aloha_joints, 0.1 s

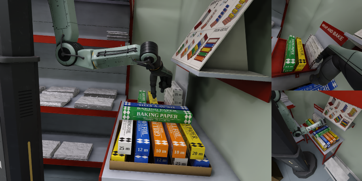R joints 64 3 99 45 -82 -61, 422 -322 974, 21 7 -98, 98 0 21, 34, tips 20 20 149, 20 93 150, 8 53 89, -14 48 79. Torso joints 827. Base. Camera -382 -790 1210, 77 59 -25, 62 -78 7
[1.117, 0.047, 1.733, 0.790, -1.435, -1.070, 0.30, 0.020, 0.020, 0.149, 0.020, 0.093, 0.150, 0.008, 0.053, 0.089, -0.014, 0.048, 0.079, 0.827, 0.000, 0.000, 0.000]

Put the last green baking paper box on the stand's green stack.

[1.230, 0.115, 1.661, 0.809, -1.626, -1.357, 0.30, 0.020, 0.020, 0.149, 0.020, 0.094, 0.150, 0.008, 0.053, 0.089, -0.014, 0.048, 0.079, 0.827, 0.000, 0.000, 0.000]
